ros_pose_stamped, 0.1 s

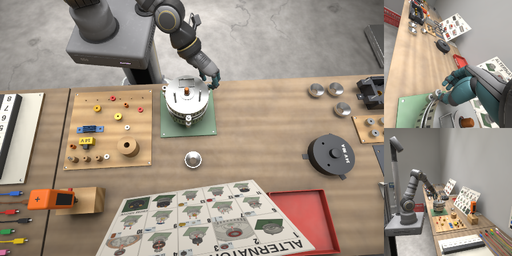R 288 424 144, -3 8 -100, 60 80 5, 18, tips 13 24 105, 20 55 105, 5 54 106. Base. Camera 642 403 674, -35 -2 -94, -10 100 1
pose: {position: {x: 0.2881, y: 0.4244, z: 0.1438}, orientation: {x: -0.313, y: -0.949, z: -0.034, w: 0.026}}
gripper: {position: 0.0179}
thumb: {thumb_x: 0.0128, thumb_y: 0.0242, thumb_z: 0.1046}
index: {index_x: 0.0200, index_y: 0.0548, index_z: 0.1055}
middle: {middle_x: 0.0049, middle_y: 0.0545, middle_z: 0.1056}
base: {forward: 0.0000, left: 0.0000, turn_left: 0.000}

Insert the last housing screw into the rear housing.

pose: {position: {x: 0.2890, y: 0.4234, z: 0.1610}, orientation: {x: -0.313, y: -0.949, z: -0.034, w: 0.026}}
gripper: {position: 0.0197}
thumb: {thumb_x: 0.0121, thumb_y: 0.0236, thumb_z: 0.1046}
index: {index_x: 0.0199, index_y: 0.0558, index_z: 0.1054}
middle: {middle_x: 0.0049, middle_y: 0.0555, middle_z: 0.1056}
